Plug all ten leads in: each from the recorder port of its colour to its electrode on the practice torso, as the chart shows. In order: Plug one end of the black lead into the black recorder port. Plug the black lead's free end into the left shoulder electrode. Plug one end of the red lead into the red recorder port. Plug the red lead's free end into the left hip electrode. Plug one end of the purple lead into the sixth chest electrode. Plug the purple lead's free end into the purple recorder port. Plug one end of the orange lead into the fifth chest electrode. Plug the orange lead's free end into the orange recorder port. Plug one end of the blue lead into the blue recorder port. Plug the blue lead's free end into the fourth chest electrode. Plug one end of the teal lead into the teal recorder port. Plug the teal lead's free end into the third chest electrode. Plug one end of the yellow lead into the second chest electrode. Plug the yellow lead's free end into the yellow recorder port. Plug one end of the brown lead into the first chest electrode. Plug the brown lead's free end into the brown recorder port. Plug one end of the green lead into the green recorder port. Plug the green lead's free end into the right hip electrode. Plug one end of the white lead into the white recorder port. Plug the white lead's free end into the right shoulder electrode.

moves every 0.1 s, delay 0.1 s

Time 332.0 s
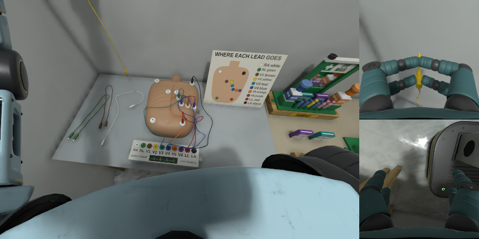C563 R576732218501600495402500478112t519434631i519566631m481566631r481434631e573602206 L419492394477517596597500524000t519504608i519494607m481489608r481510607e417537290 E491562

hold
hold
hold
hold
hold
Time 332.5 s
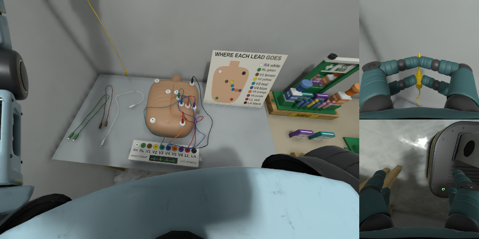C563 R576732218501600495402500478112t519434631i519566631m481566631r481434631e573602206 L419492394477517596597500524000t519504608i519494607m481489608r481510607e417537290 E491562

hold
L500508498499500500500
L500518498498500499500
L499534499494500498500
L499548499490500497500
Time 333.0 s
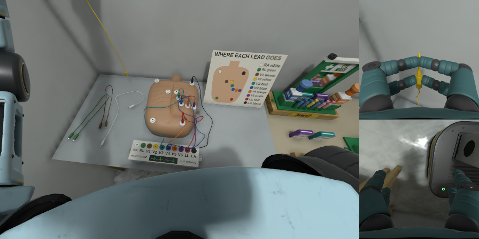C563 R576732218501600495402500478112t519434631i519566631m481566631r481434631e572602206 L419495394477518596597500524000t519504608i519494607m481489608r481510607e416538290 E491562

L500561500485501497500
L500569499481501496500
L500573499479500495500e496520499
L500575499477500494500
L500576499476500494500
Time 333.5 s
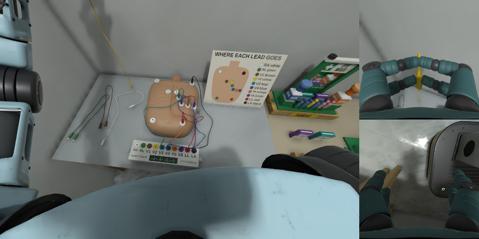C563 R576732218501600495402500478112t519434631i519566631m481566631r481434631e573602206 L419519394479539590597500523000t519504608i519494607m481489608r481510607e414547289 E491562

L500575499476500494500
L500575499478500495500
L500571499480500495500
L501564499484500496500
L501555499488500497500
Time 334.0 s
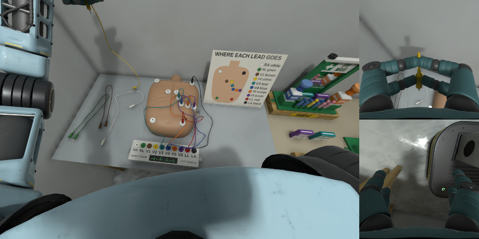C563 R576732218501600495402500478112t519434631i519566631m481566631r481434631e573602206 L419549394482564575597500523000t519504608i519494607m481489608r481510607e415554289 E491562

L501542498e498512498
L500531498496500499500e497511497
L499518498
hold
L500503499
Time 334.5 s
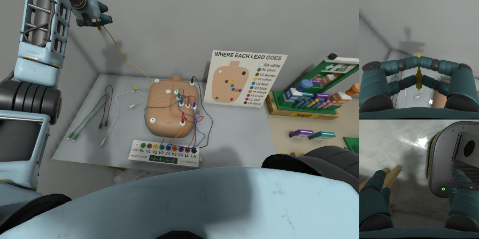C563 R576732218501600495402500478112t519434631i519566631m481566631r481434631e573602206 L419563394484571569597500523000t519504608i519494607m481489608r481510607e415559289 E491562

hold
hold
hold
hold
hold
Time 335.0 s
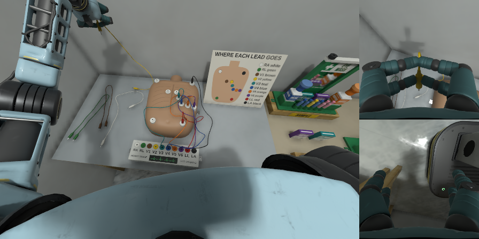C563 R576732218501600495402500478112t519434631i519566631m481566631r481434631e573602206 L419564394484571569597500523000t519504608i519494607m481489608r481510607e415559289 E491562

hold
hold
hold
hold
hold
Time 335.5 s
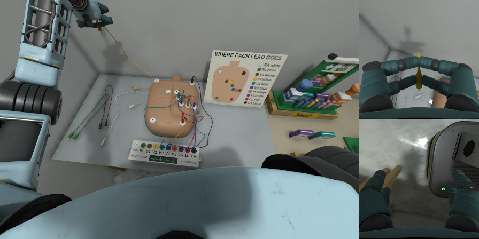C563 R576732218501600495402500478112t519434631i519566631m481566631r481434631e573602206 L419564394484571569597500523000t519504608i519494607m481489608r481510607e415559289 E491562

hold
hold
hold
hold
hold
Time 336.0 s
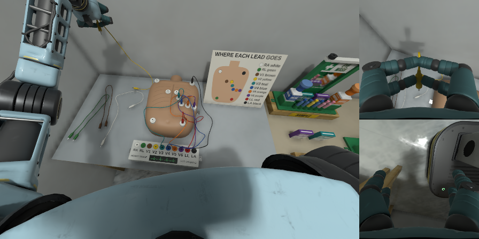C563 R576732218501600495402500478112t519434631i519566631m481566631r481434631e573602206 L419564394484571569597500523000t519504608i519494607m481489608r481510607e415559289 E491562

hold
hold
hold
hold
L500499498
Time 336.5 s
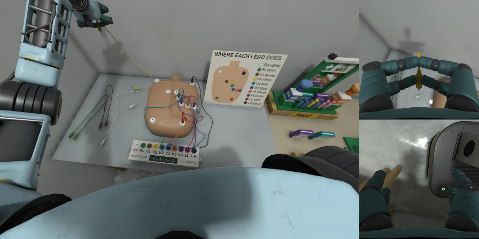C563 R576732218501600495402500478112t519434631i519566631m481566631r481434631e573602206 L419564394484571569597500523000t519504608i519494607m481489608r481510607e415559289 E491562

L500499495
L499499488
L498499479
L497499471
L496499466
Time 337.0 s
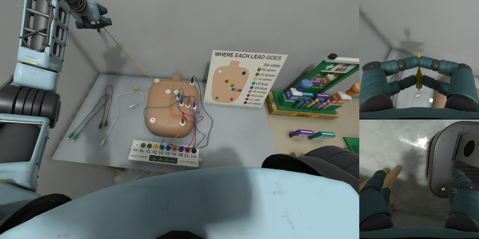C563 R576732218501600495402500478112t519434631i519566631m481566631r481434631e572602206 L419564390484571569597500523000t519504608i519494607m481489608r481510607e413561287 E491562

L496500467
L496500471
L498500479
L499500487
hold
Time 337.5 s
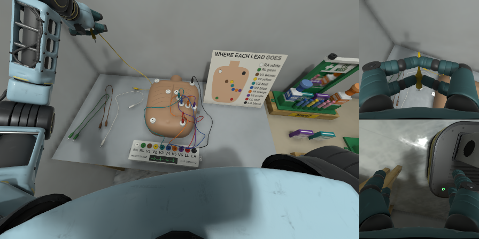C563 R576732218501600495402500478112t519434631i519566631m481566631r481434631e573602206 L417564380484570569597500523000t519504608i519494607m481489608r481510607e407568282 E491562

hold
hold
hold
hold
hold
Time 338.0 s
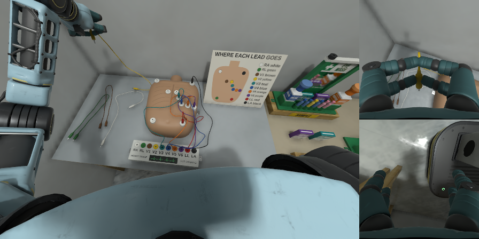C563 R576732218501600495402500478112t519434631i519566631m481566631r481434631e573602206 L417564379484571569597500523000t519504608i519494607m481489608r481510607e406568281 E491562

B500501498
B500503495
B499505492
B499507489
B499508487
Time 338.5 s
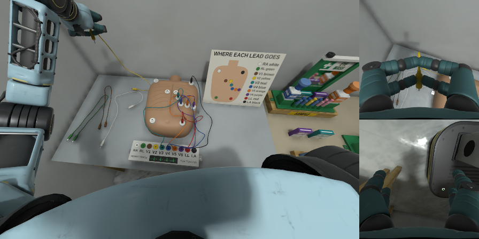C563 R576732217501600495402500478112t519434631i519566631m481566631r481434631e573602206 L417564379484571569597500523000t519504608i519494607m481489608r481510607e406568281 E491562

B499508486
B499509485
B499510483
B499510482
B499510483
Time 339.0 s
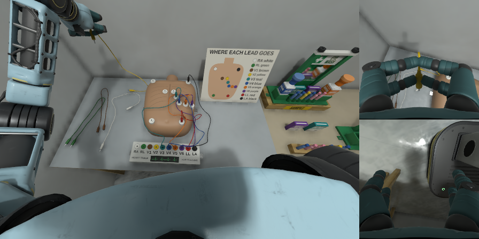C563 R576732218501600495402500478112t519434631i519566631m481566631r481434631e573602206 L417564379484571569597500523000t519504608i519494607m481489608r481510607e406568281 E491562

B499510483
B499510484
B500509485
B500508487
B499506489
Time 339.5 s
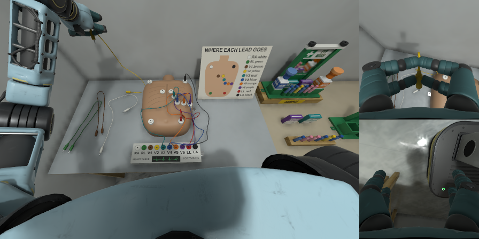C563 R576732218501600495402500478112t519434631i519566631m481566631r481434631e573602206 L417564379484571569597500523000t519504608i519494607m481489608r481510607e406568281 E491562

B499505492
B500503495
B500502497
B500503495
B499508486
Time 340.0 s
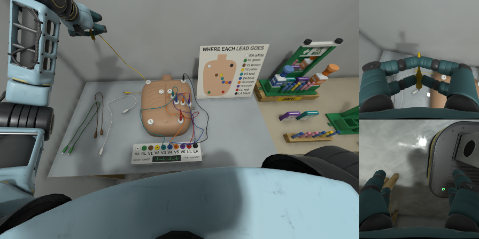C563 R576732218501600495402500478112t519434631i519566631m481566631r481434631e573602206 L417564379484571569597500523000t519504608i519494607m481489608r481510607e406568281 E491562

B498516473
B498524459
B498532447
B498538437
B498542429
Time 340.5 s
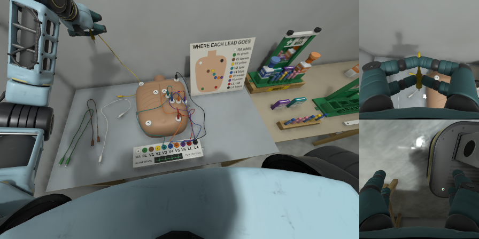C563 R576732218500600495402499478112t519434631i519566631m481566631r481434631e574602208 L417564379484571569597500523000t519504608i519494607m481489608r481510607e406568280 E491562

Li500514489 B498545424
B498546422
B498546423
B498543427
B498540433
